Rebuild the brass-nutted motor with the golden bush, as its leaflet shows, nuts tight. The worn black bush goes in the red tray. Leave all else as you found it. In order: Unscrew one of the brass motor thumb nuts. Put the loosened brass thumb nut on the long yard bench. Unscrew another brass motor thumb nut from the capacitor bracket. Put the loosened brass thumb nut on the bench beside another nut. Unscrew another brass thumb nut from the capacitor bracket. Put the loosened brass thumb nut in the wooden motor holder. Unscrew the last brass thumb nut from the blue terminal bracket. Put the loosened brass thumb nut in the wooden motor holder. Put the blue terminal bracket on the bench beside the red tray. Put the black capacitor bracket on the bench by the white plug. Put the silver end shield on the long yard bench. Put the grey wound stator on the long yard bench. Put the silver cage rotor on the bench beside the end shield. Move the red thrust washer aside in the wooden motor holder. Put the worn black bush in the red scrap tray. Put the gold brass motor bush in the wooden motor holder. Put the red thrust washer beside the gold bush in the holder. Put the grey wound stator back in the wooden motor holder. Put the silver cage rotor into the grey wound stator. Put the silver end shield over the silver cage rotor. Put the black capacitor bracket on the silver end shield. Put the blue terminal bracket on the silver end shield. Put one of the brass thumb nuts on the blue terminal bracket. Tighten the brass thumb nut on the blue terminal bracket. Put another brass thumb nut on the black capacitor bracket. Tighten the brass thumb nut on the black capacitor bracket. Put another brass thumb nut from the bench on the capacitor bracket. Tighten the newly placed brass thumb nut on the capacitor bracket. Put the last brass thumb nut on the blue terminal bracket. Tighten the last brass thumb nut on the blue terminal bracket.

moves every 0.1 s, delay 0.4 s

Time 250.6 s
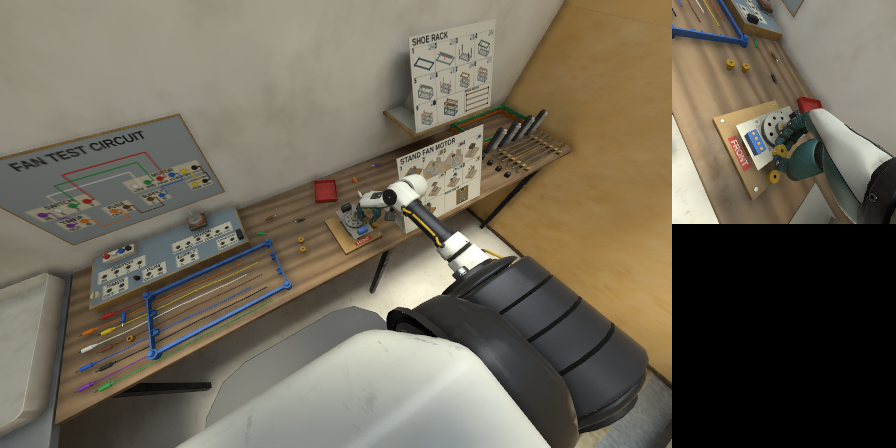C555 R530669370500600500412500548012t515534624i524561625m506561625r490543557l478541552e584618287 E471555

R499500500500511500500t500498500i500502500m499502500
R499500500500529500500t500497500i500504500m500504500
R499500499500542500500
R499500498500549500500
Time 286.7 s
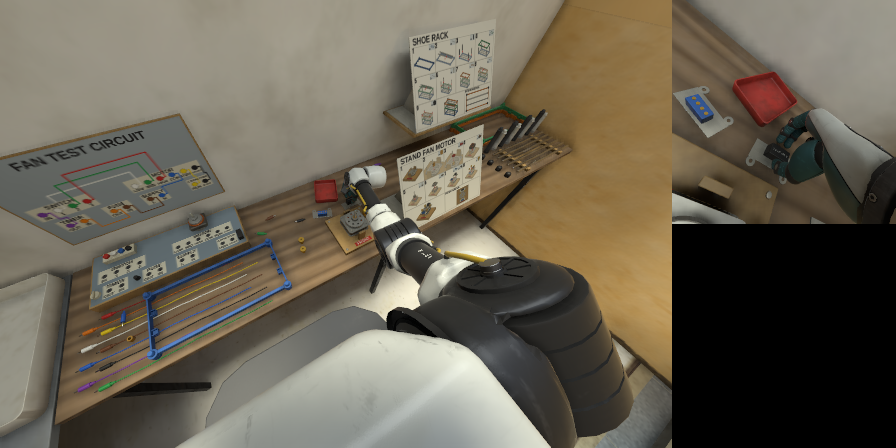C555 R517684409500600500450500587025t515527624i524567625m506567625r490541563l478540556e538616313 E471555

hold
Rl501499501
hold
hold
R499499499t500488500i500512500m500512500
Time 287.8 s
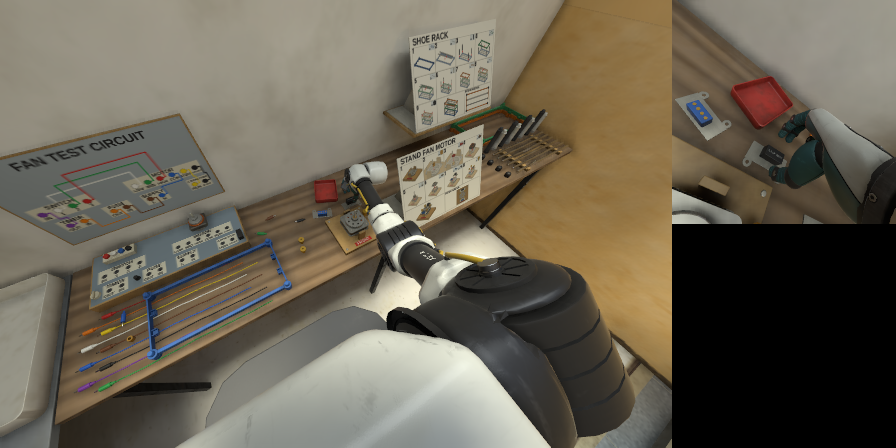C555 R517680409500600500450500587057t515511625i524583626m506584626r490540566l479539560e540617312 E471555

R500484489
R501485484
R501489480
R501492477
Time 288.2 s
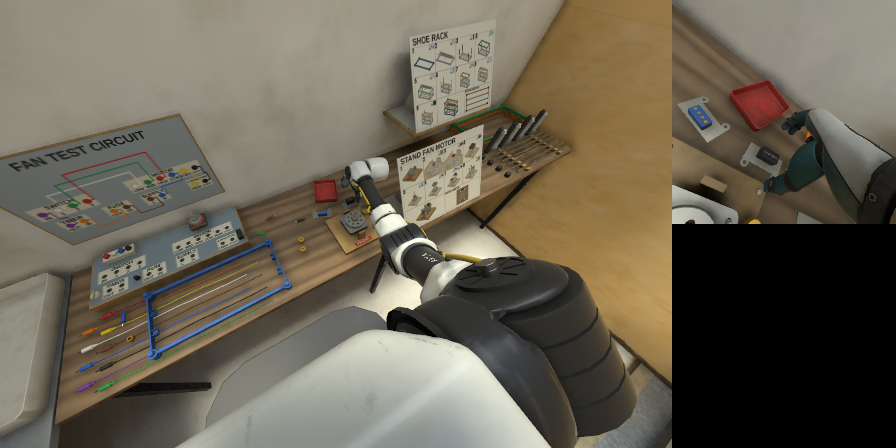C555 R517675409500600500450500587083t515498624i524596625m506596626r490540566l479539560e541618310 E471555

R501495475
R501497475
R500498475
R500497475
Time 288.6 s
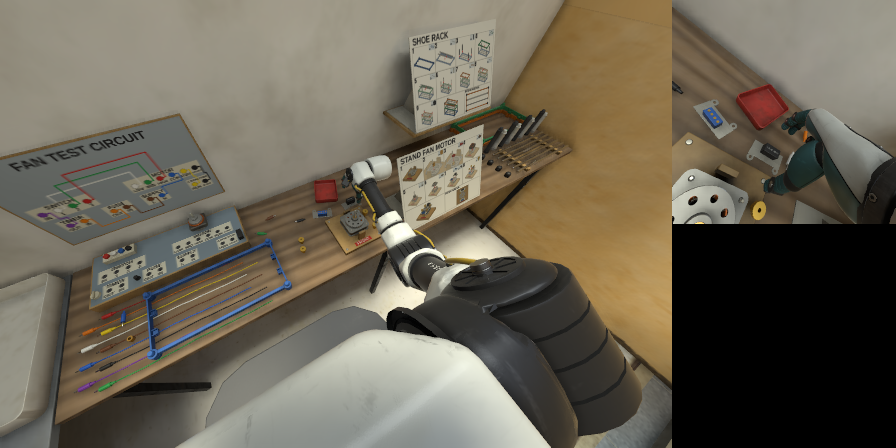C555 R517669402500600500450500587083t515498624i524596625m506596626r490540566l479539560e546622305 E471555

R501497475
R501497475
R501498475
R501498475
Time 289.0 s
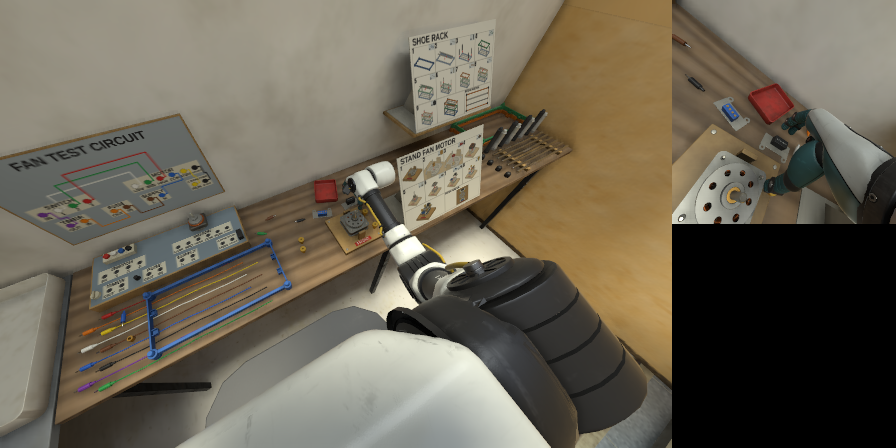C555 R518668393500600500450500587083t515498624i524596625m506596626r490540566l479539560e552626297 E471555

R501499476
R500502478
R500506481
R500510487
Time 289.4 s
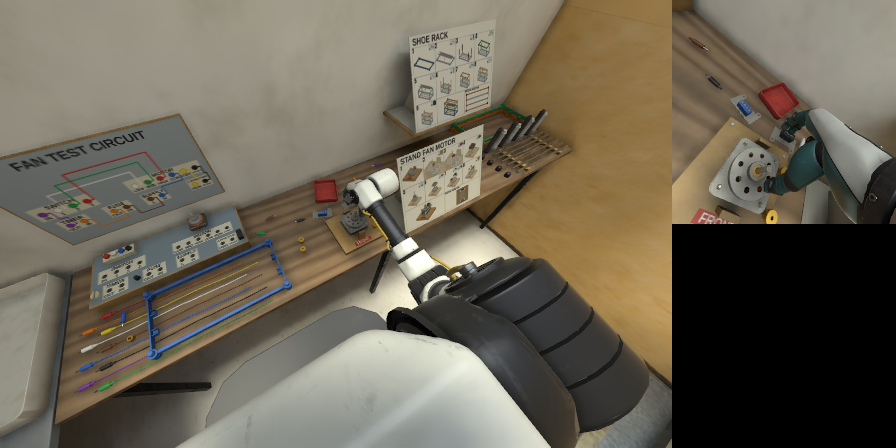C555 R519666383500600500451500587083t515498624i524596625m506596626r490540566l479539560e558629289 E471555

R500511492
R499511495
R499509497
R499508498
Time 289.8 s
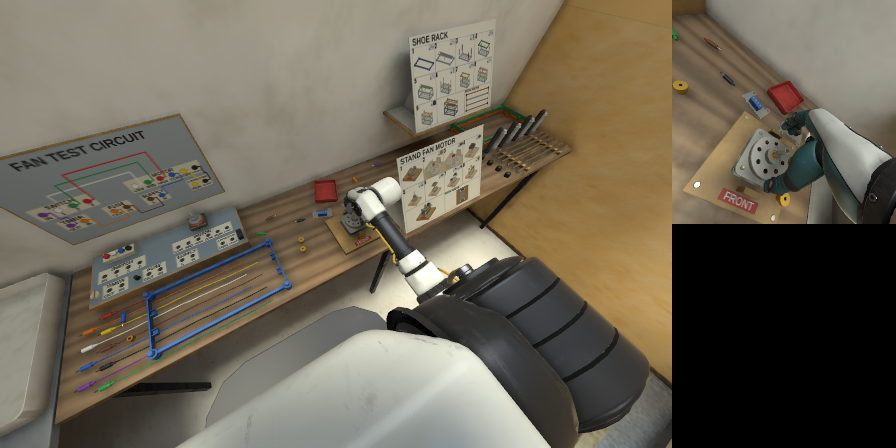C555 R519668374500600500450500587083t515498624i524596625m506596626r490540566l479539560e563631281 E471555

R499507499
R499506499
R499504499
hold
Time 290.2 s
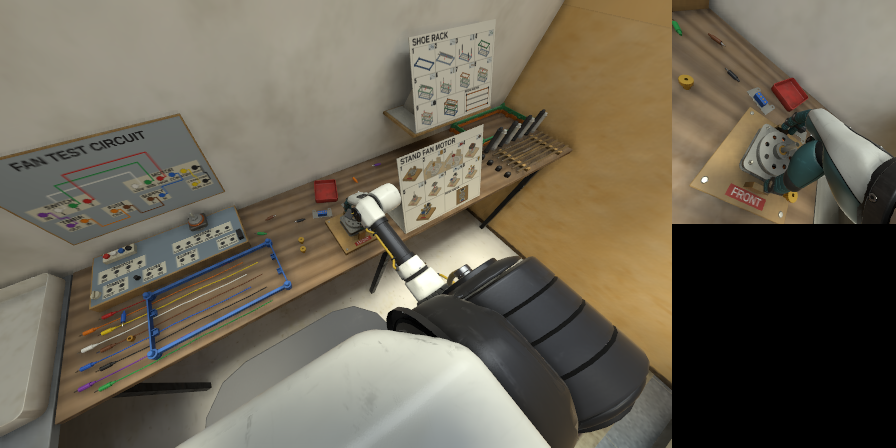C555 R519671373500600500450500587083t515498624i524596625m506596626r490540566l479539560e562632279 E471555

hold
R500501500
hold
hold
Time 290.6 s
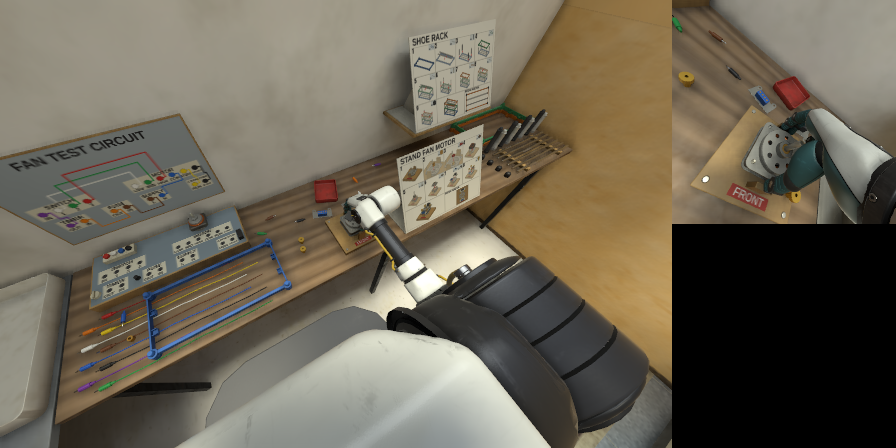C555 R519673373500600500450500587083t515498624i524596625m506596626r490540566l479539560e562632279 E471555

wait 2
Rt500511500i500488500m500489500
hold
Rt500511500i500489500m500489500
R499501499i500503500m500501500
Rt501506500i500497500m500497499r500500499l500500499
Rt501515500i499492500m500493499r500500497l500500497
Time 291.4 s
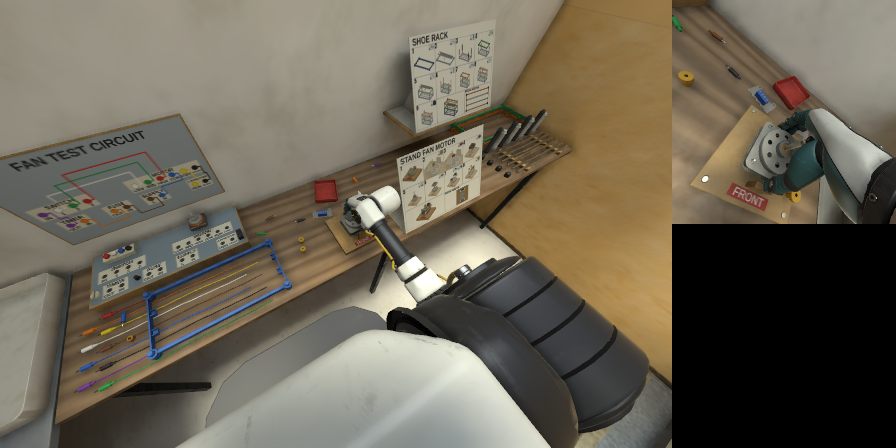C555 R519673373500600500450500587079t515500625i524594626m506594626r490540566l479539560e562632279 E471555

Rt501521499i499487500m500487498l501500497
Rr500500497l501501497
R499497499t502521498i499487499m500487498r500500497l501501497
R499492499
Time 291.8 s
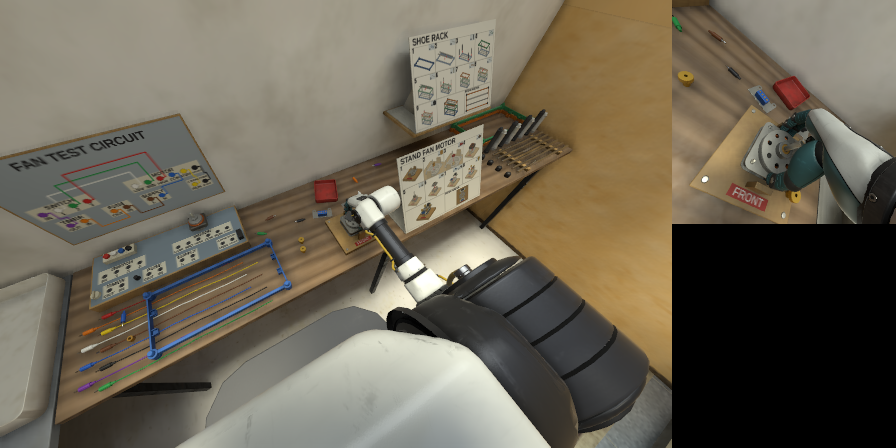C555 R519673373500600500450500587068t515507624i524589626m506589626r490540566l479539560e562632279 E471555

R499484499r500500497l500500498
R499478499i499488500r500501497l500500498
R500475499
R500473500t501522498m500489499r500501497l500501498
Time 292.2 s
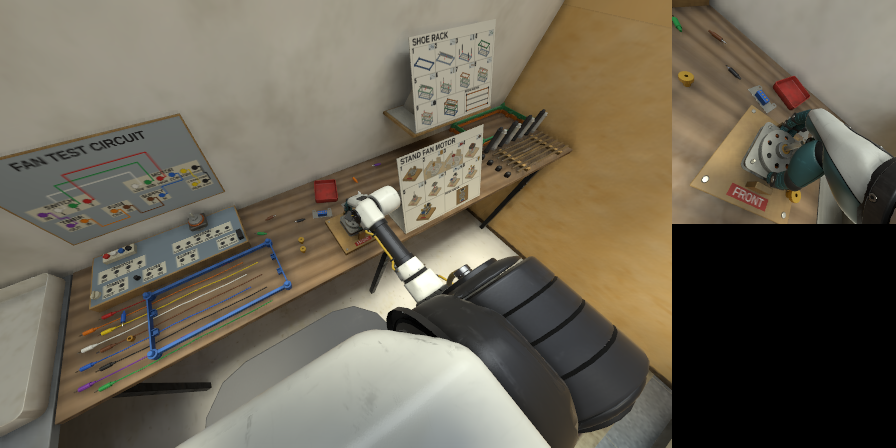C555 R519672373500600500450500587065t514508625i524587625m506587625r490540561l479540555e562632279 E471555

R499469500
R498462500500500499500
R494466495500497499500r500501499l500501499
R488480488500490500500
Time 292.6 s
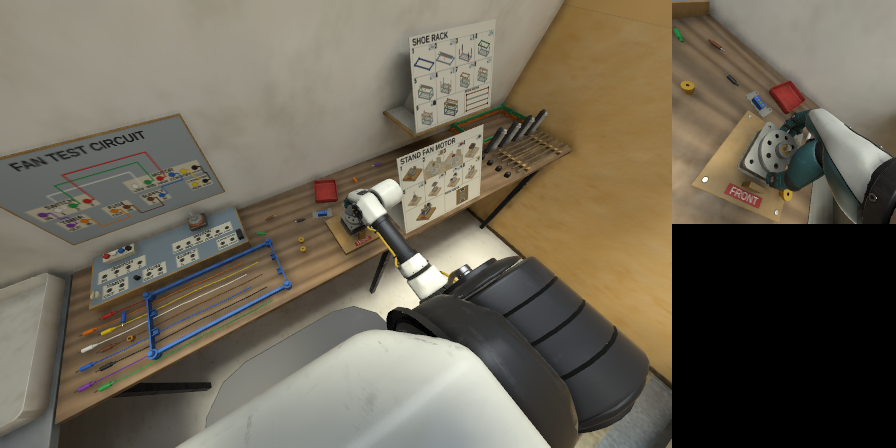C555 R519665373500600500450500587065t515507625i524587625m506587625r490541559l479540553e564631280 E471555

R482501481500484500500
R478520478500482500500
R476531476500481500500
R476534476500480500500
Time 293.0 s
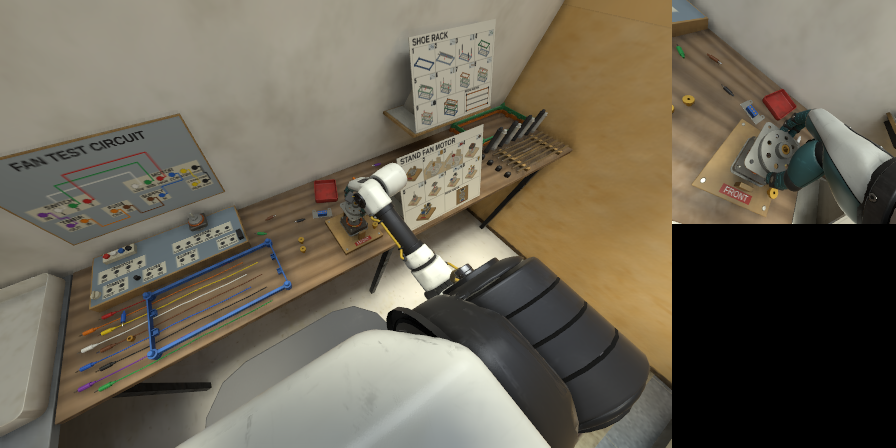C555 R519651372500600500450500586065t515507625i524587625m506587625r490541557l478541551e566628284 E471555

R477534476500480500500
R477534476500480501500
R477535476500480501500
R477534476500480500500
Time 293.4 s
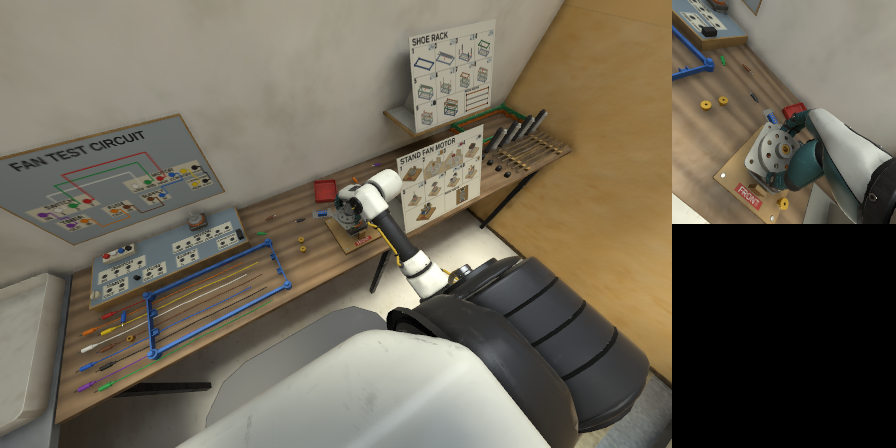C555 R511656364501600500431500572065t515507625i524587625m506587625r490542556l478542551e563631280 E471555

R476534476500481500500
R477533477500481500500
R480529480500483500500
R484522485500487500500
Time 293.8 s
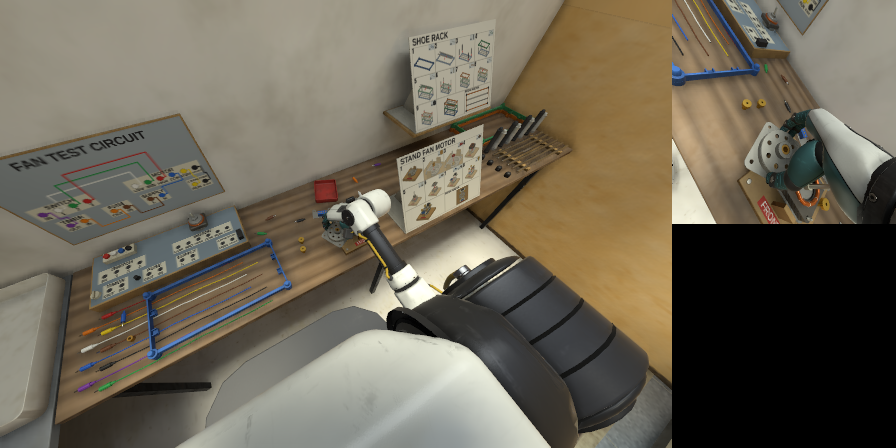C555 R501672354500600501412500547065t515507625i524587625m506587625r490542556l478542551e553635272 E471555

R489516490500491500500
R494512494
R498508496500498500500
hold
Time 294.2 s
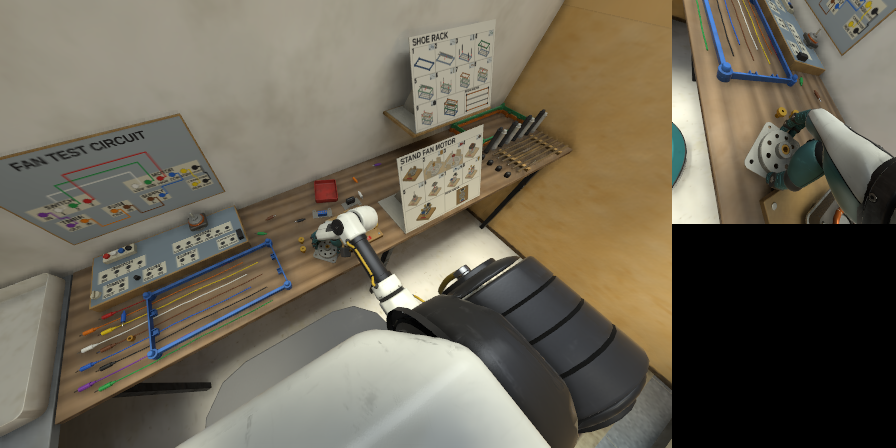C555 R494683346500600501404500527065t515507625i524587625m506587625r490542556l478542551e547637269 E471555

R499501499
hold
hold
Rt500511499i499494500m500495499
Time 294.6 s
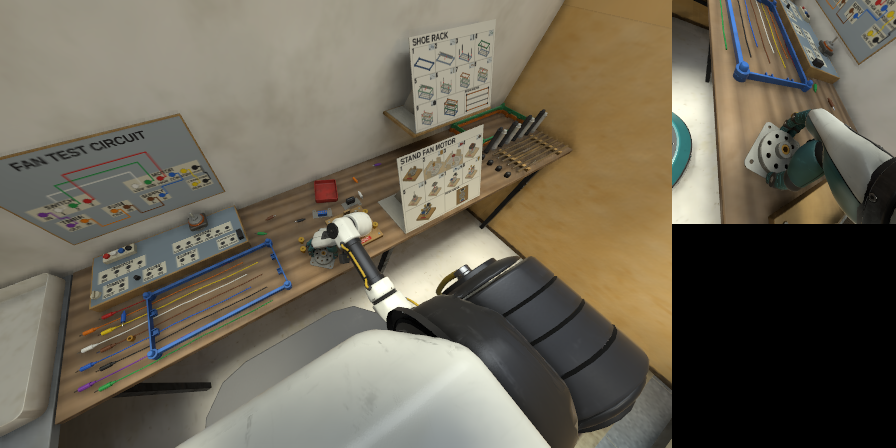C555 R491688343500600501402500518065t515507625i524587625m506587625r490542556l478542551e543637268 E471555

Rt499500500i500499500m500499500
Rt500498500i500502500m500502500
Rt500497500i500505500m500504500
Rt501493500i500509500m500510500r500499502l500499501
Rt500492500m500508500l501497503
Rt500495500i500504500r500499506l500499504
Rr500499504l500499503
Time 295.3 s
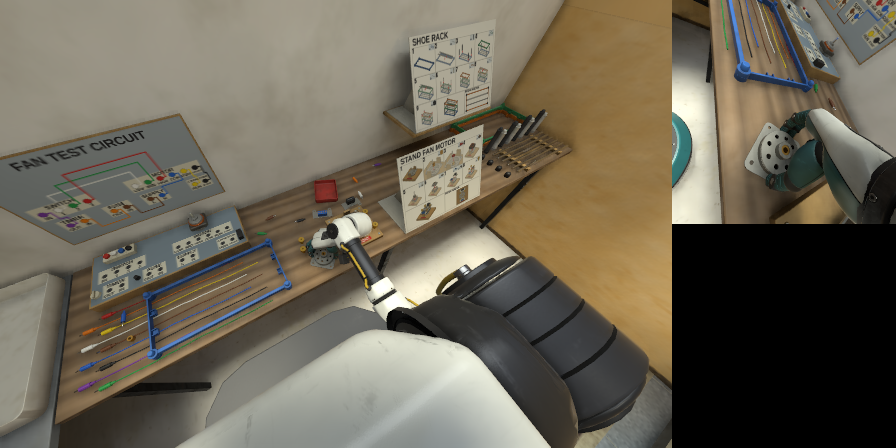C555 R491688343500600501402500518069t515504624i524588625m506588626r490542556l478542551e543637268 E471555

R500499500l500501504
R500496500r500500502l501499504
R499490499r500500502l501499504
R499485499r500500502
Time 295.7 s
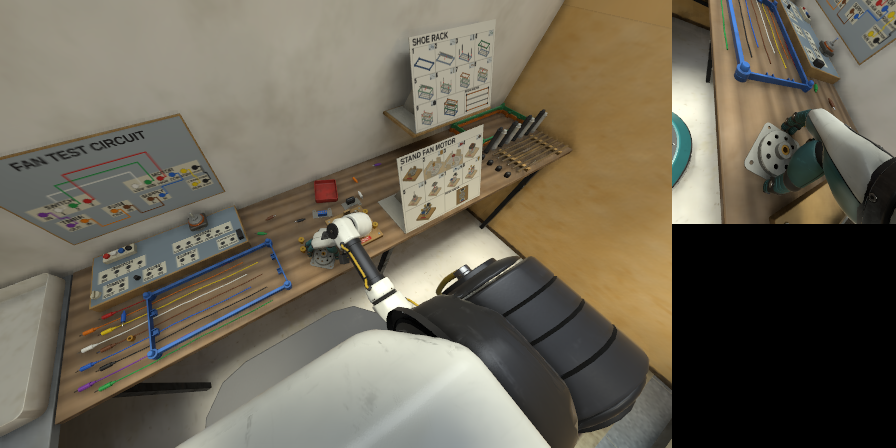C555 R491688343500600501402500518084t515497624i524597626m506597626r490540561l478540555e543637268 E471555

R499483499r500500502
R500486500r500500502
R499491500
R499496500
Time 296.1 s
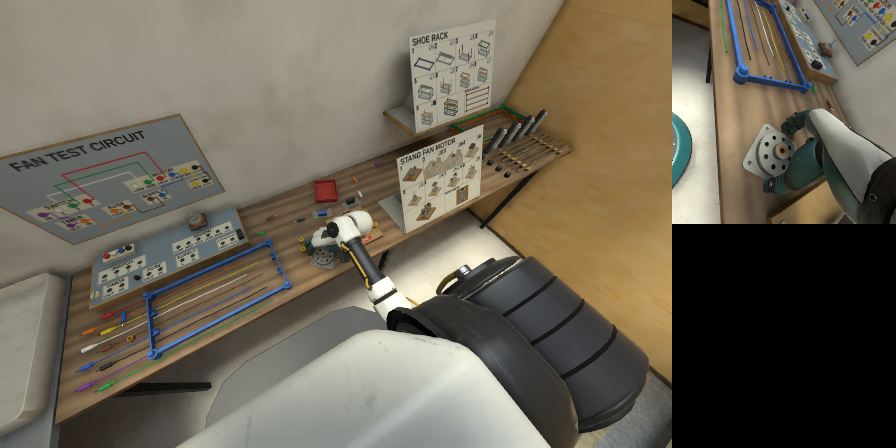C555 R491685343500600501402500518084t515497624i524596626m506597626r490540563l479539559e544637268 E471555

hold
hold
hold
hold
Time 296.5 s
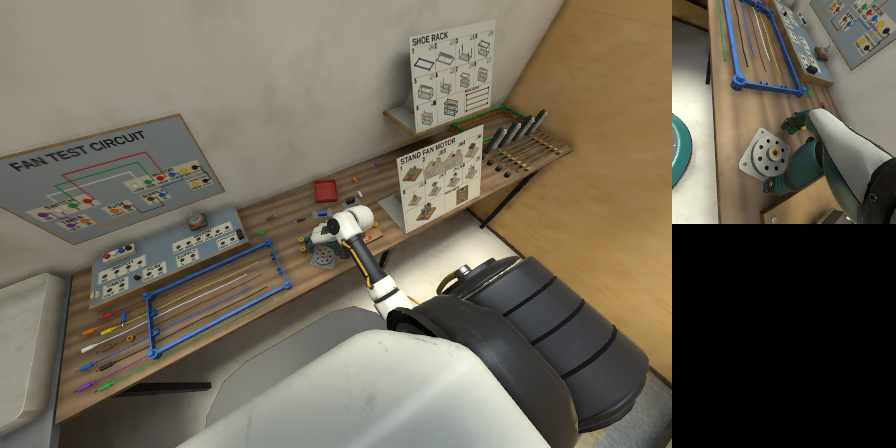C555 R491680343500600501402500518084t515497624i524596626m506597626r490540565l479539560e544637268 E471555

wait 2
R499494499t500492499i500506500m500508500
R499486499
R500472500i500506499
R500460500499500500500
R500450500499501500500
R501449502499504500500
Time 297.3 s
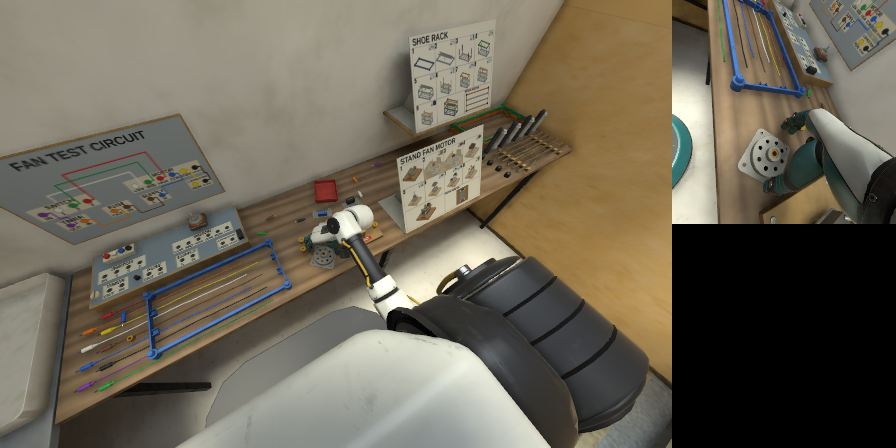C555 R491679343500600501402500518088t515495624i524598626m506598626r490540565l479539560e544637268 E471555

R505458506499515500500
R509471511499526500500
R512485514500533500500
R513495515500535500500
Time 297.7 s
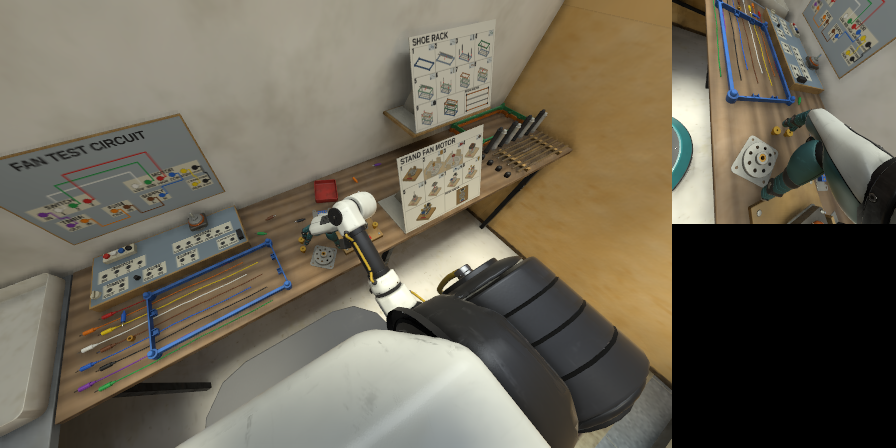C555 R491664343500600500402500519096t515489623i524603625m506604626r490540565l479539560e545636271 E471555

R514500514500536499500
R514501515500537499500
R514501515501537499500
R514502515501537499500
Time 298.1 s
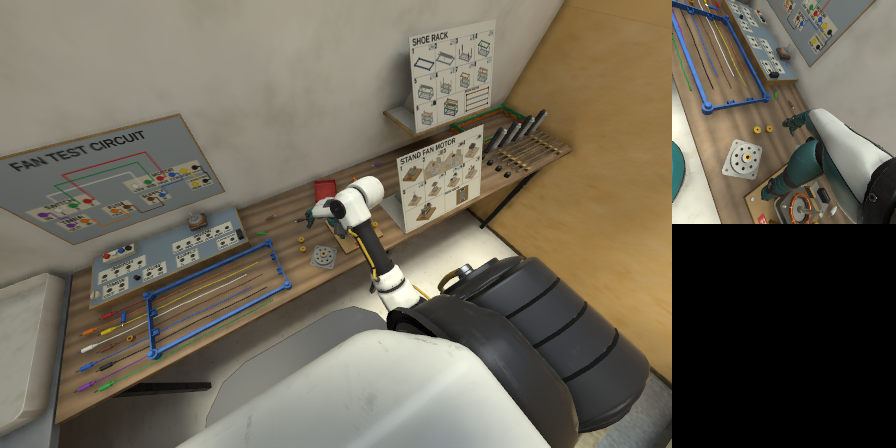C555 R494651347499600500412500547096t515489623i524603625m506605626r490540565l479539560e546636273 E471555

R514502515500537499500
R514502515500537499500
R513502515500537499500
R513502515500537499500
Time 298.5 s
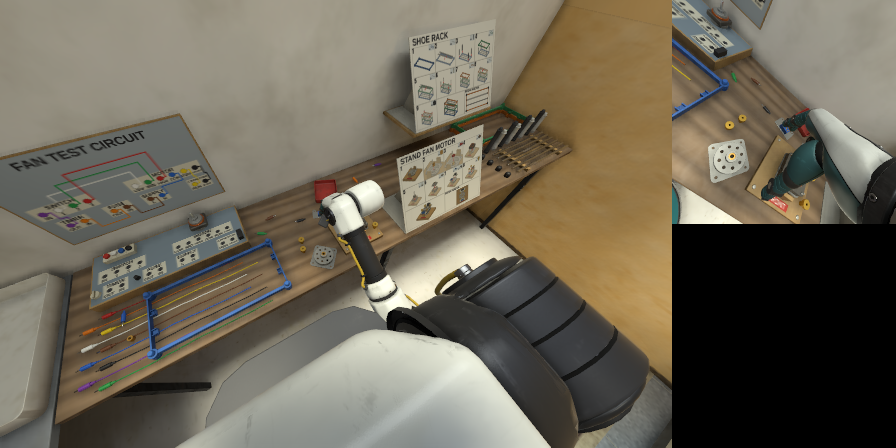C555 R500650353499600499446500584096t515489623i524603625m506605626r490540565l479539560e540637268 E471555

R513502515500537499500
R514501515500537499500
R514501515500537498500
R514502515500537498500
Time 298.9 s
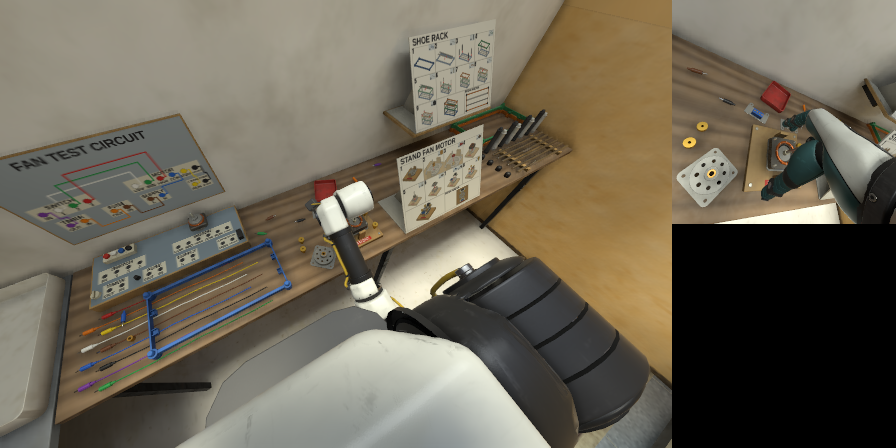C555 R507650360499600500500500600096t515489623i524603625m506605626r490540565l479539560e530637269 E471555

R513503515500536499500
R513507515500535500500
R512519513500531500500
R510533510500525499500
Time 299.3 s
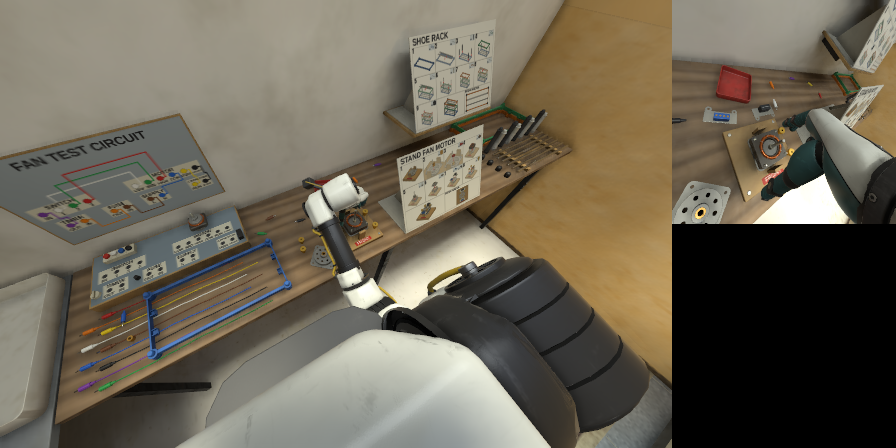C555 R512650366499600500543501590096t515489623i524603625m506605626r490540565l479539560e526635274 E471555

R505545505500514499500
R501550501
R500545499
R499535498
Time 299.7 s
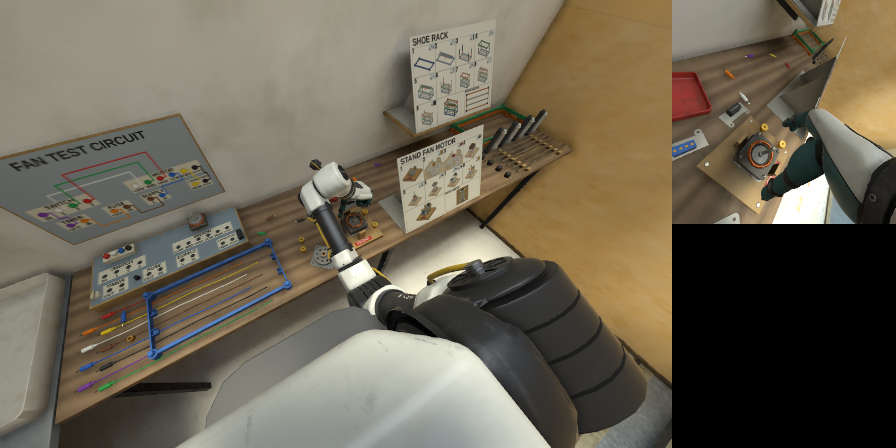C555 R518655372499600500582501557096t515489623i524603625m506605626r490540565l479539560e523631286 E471555

R499523499
R499515499
R499508499
hold
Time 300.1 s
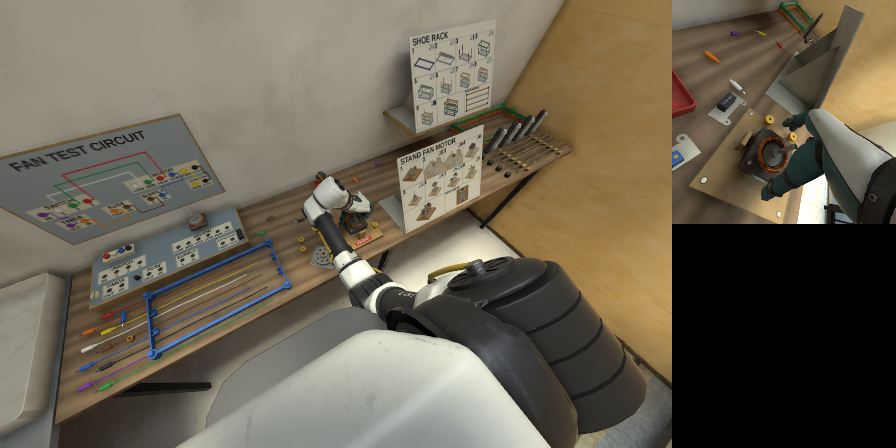C555 R519672373500600500587500550096t515489623i524603625m506605626r490540565l479539560e524631285 E471555

hold
hold
hold
hold
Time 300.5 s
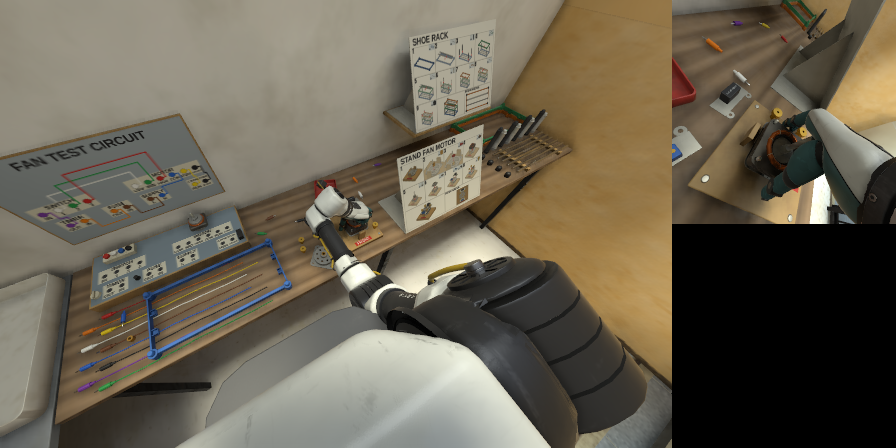C555 R519679373500600500587500550096t515489623i524603625m506605626r490540565l479539560e524632284 E471555

hold
Rt500507501i500496500m500496500
Ri500496500
Rt500507501i500498500m500496500
Rt500505500i500505499m500496500
Ri500506498m500496500
Rt500503500m500495500
Rt500504500m500495500
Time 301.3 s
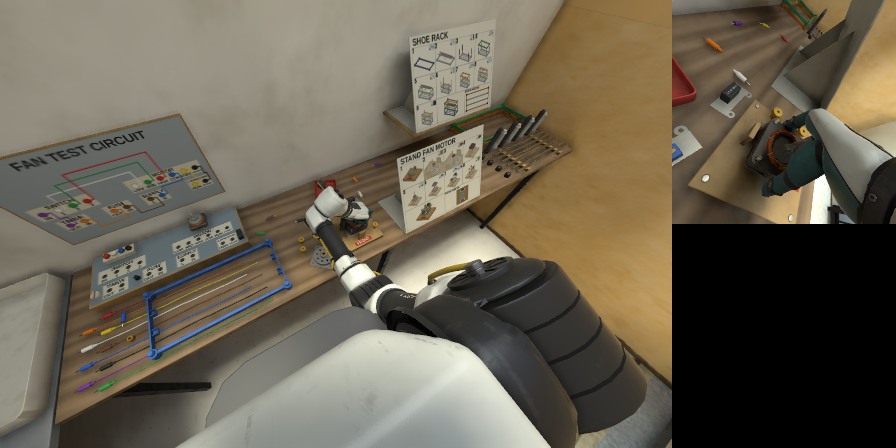C555 R519678373500600500587500550090t515495624i524598627m506602626r490540565l479539560e524632284 E471555

Rt500504500m500495500
Rt500504500m500495500
Rt500504500m501500500
Rt501519500i500494502m500491500r500500499l500500499
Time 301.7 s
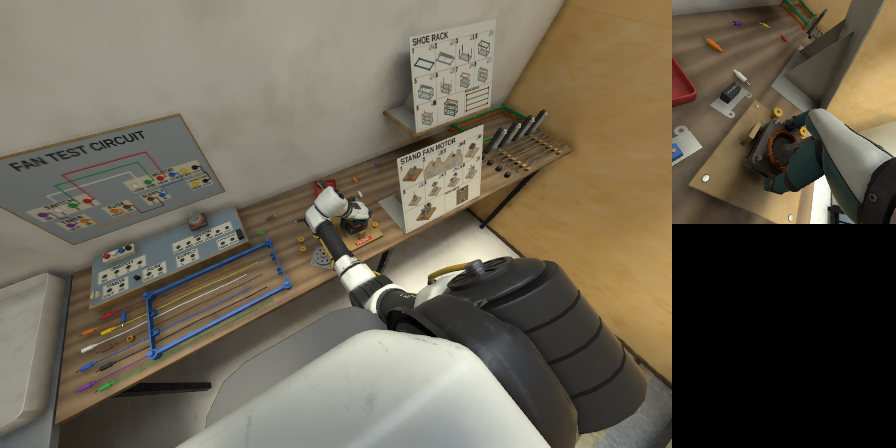C555 R519678373500600500587500550084t515500625i524600626m506597625r490540565l479539560e524632284 E471555

Rt502540494i499482503m500480497r500500497l500500497
Rt504555485i498473502m499471494l501500497
Ri498476502m499471494r500500497
R501497500t505555483i498476501m500469493r500500497l501501497
R501491500i499477501
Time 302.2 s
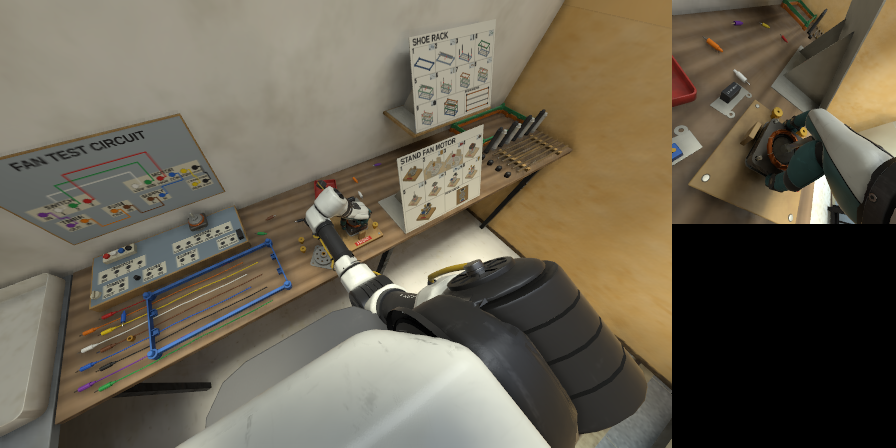C555 R519679373500600500587500550075t515505625i524598627m506593626r490540565l479539559e524632284 E471555

R500483500r500500497
R499474501r500500497l500500498
R499469500
R499468500
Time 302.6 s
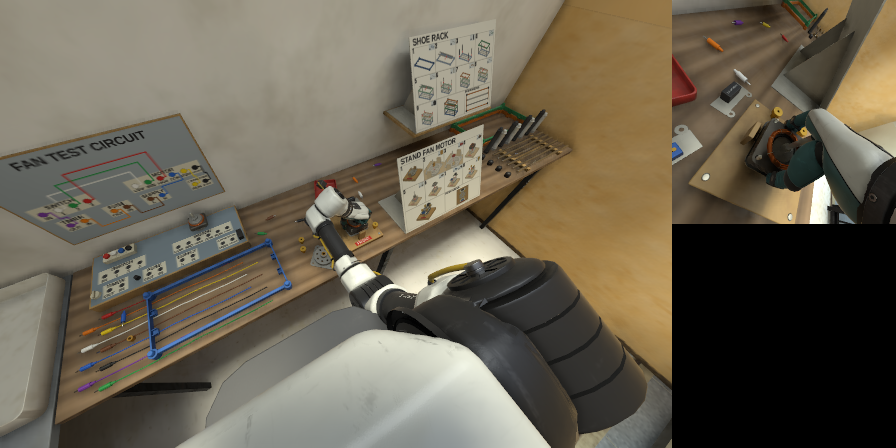C555 R519678373499600500587501550071t515507625i523594627m506593625r491540561l479539555e525632284 E471555

R500462500t506555483r499501499l500501499
R499454500
R498447500
R497445499500498500500r500501499l500501499
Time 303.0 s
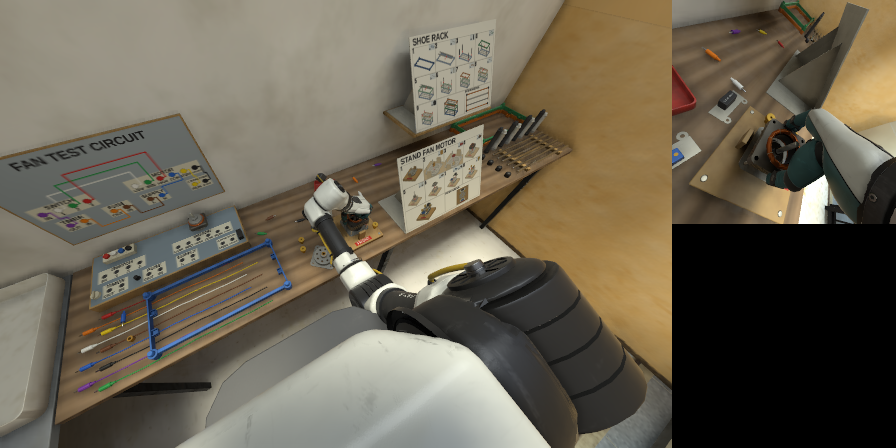C555 R519669373500600500587500550071t515507625i524594627m506593625r491540558l479540553e524632285 E471555

R491454499500489500500
R481470498500477500500
R473489497500468500500r500502499
R469502496500464500500
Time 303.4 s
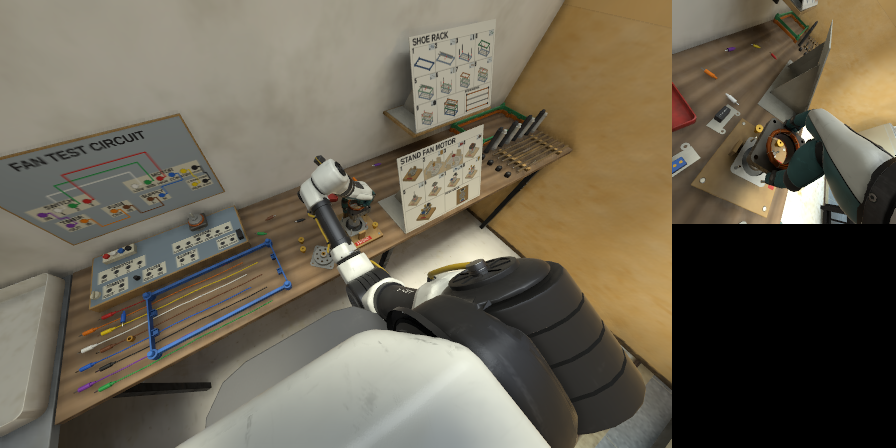C555 R519651373500600500587500550071t516507625i524594627m506592625r490541557l479541552e523630288 E471555

R469508496500463500500
R469510496500463500500
R469511497501463500500
R469512497501463501500
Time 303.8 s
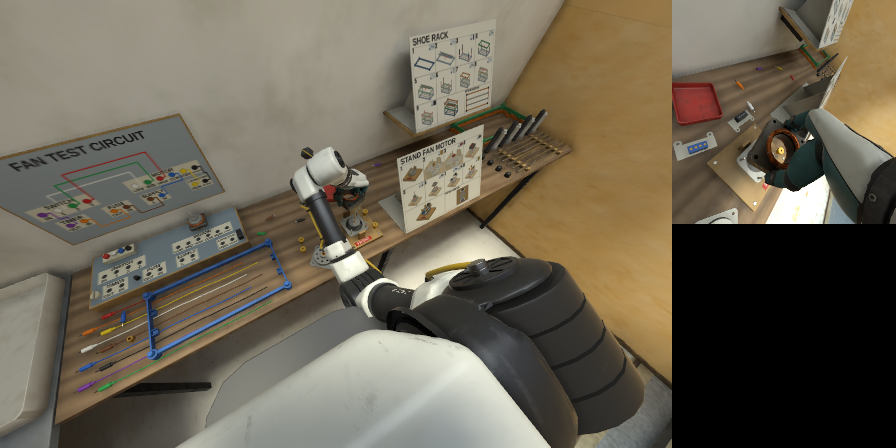C555 R511642373500600500566500575071t516507625i524594627m506592625r490542556l478541551e519629287 E471555

R469511497500463501500
R470511497500463501500
R470515497501463501500
R471524497501465501500t503554483i498478501
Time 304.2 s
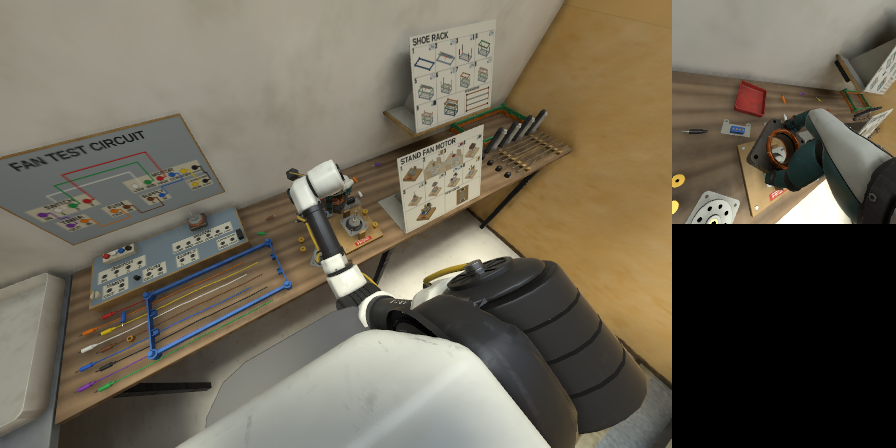C555 R497647372500600500514500599071t516507625i524594627m506592625r490543556l478541551e517632278 E471555

R476536497500472501500
R486547498500483501500
R494553498
R499554498
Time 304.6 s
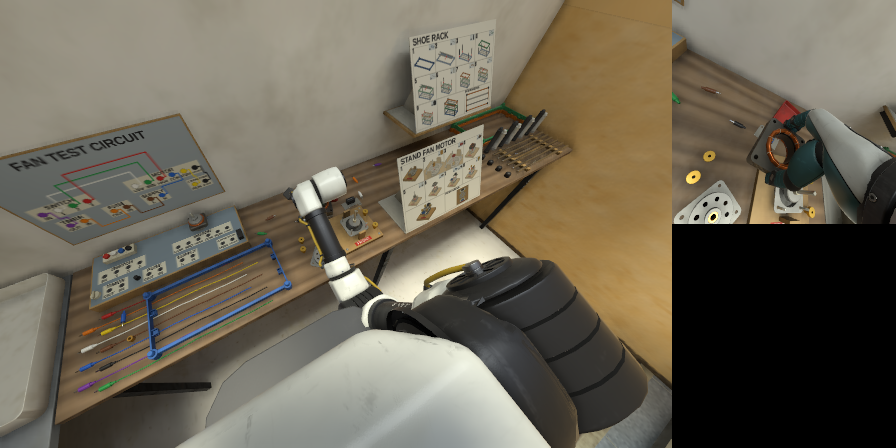C555 R487653371501600500470500595071t516507625i524594627m506592625r490543556l478541551e519632278 E471555

R499545499
R500534499
R499521499
R500513499
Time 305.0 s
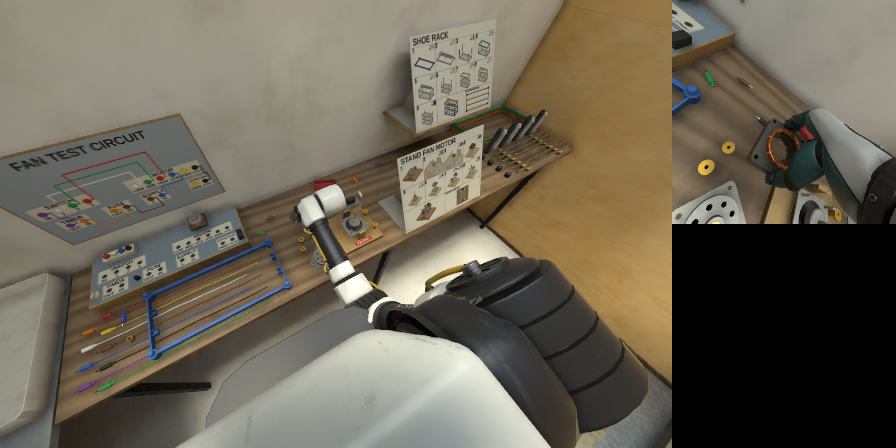C555 R482674370500600500451500587071t516507625i524595627m506593625r490543556l478541551e522634276 E471555

R500507499
R500502499
hold
hold
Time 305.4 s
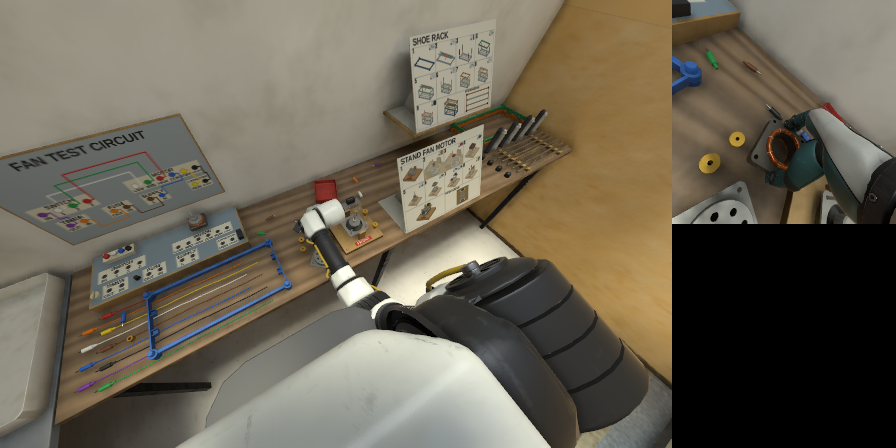C555 R482684370500600500451500587071t516507625i524595627m506593625r490543556l478541551e523634276 E471555

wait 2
R499500499t500529496i499489501m500484498
Rt499500500i500499500m500499500
Rt500498500i500502500m500502500
Rt500497499i500504499m500504500
Rt501489498i500505499m500510500r500499502l500499501
Rt500477495i500506498m500512500r500497503l500499504
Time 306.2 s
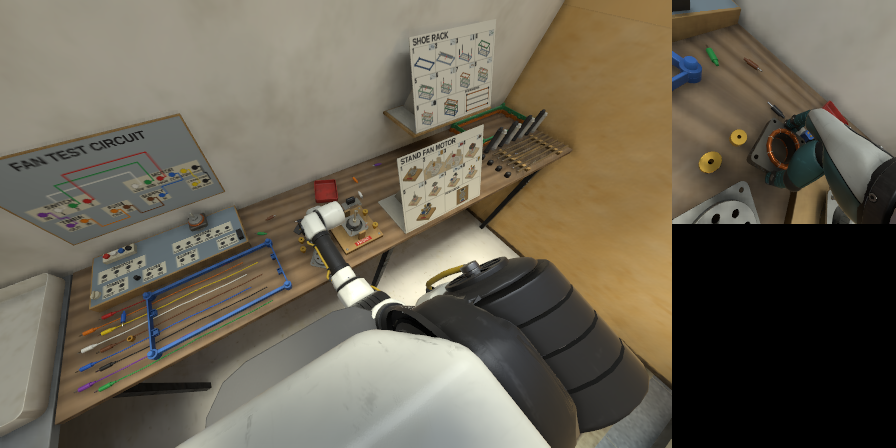C555 R482686370500600500451500587072t516506625i524595627m506593625r490543556l478541551e523634276 E471555

Rt500482497i499509497r500499505l500499503
Rt499494500i500506498m500502500r500499503l501499506
Rt499504502r500500502l501499504
Rm500498500r500500502l501499504
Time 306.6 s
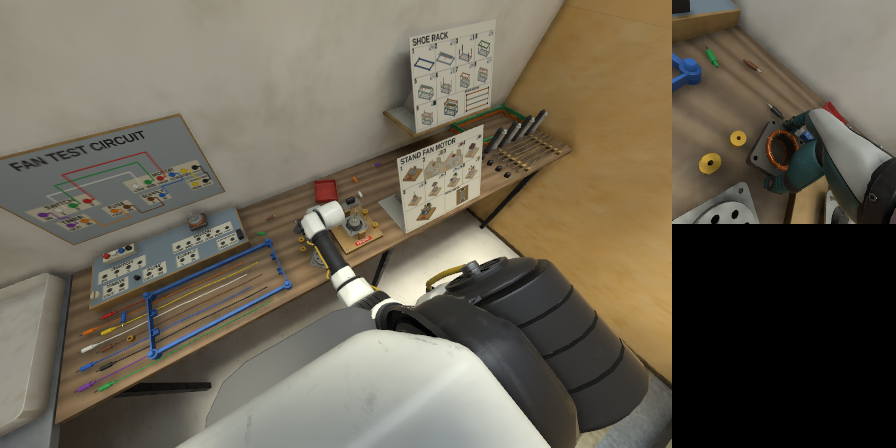C555 R482686371500600500451500587087t516498624i524599627m506601625r490542557l478541552e523634276 E471555

R500499499i500502499r500500502l500500502
R500495499r500500502
R499490500t500501500i500501500r500500502l500500501
R499484500r500500502
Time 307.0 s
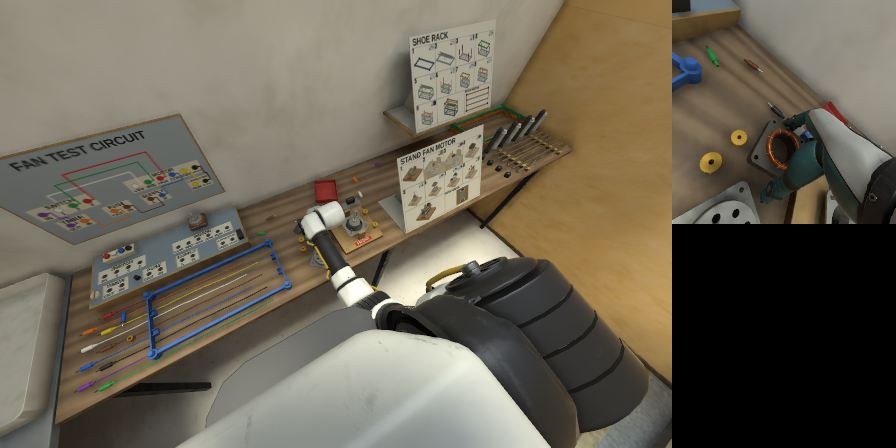C555 R482686370500600500451500587096t515487623i524604625m506605625r490541561l479539558e523634276 E471555

R499482500r500500502
R499484499
R499490499r500499501
hold
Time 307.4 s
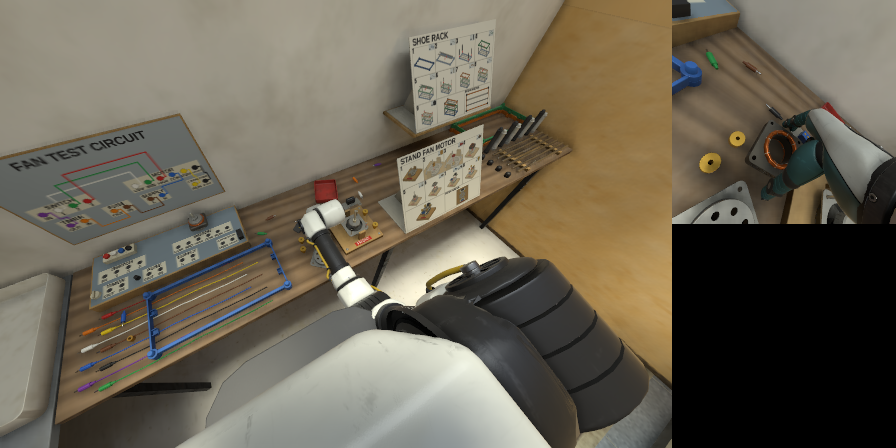C555 R482683370500600500451500587096t515489623i524603625m506604625r490541564l478539560e523634276 E471555

R500499500
hold
hold
hold
